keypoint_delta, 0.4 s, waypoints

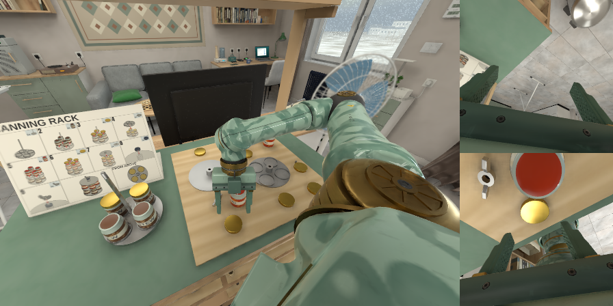R 11 404 247, 1 94 -34, 100 0 3, 72. L -459 180 -124, -33 90 27, -61 1 -79, 110. Base. Head -52 39. Camera 489, 0 63 78, 100 0 0

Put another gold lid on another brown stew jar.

R501560490500500500500500500 L500500500 B500500500
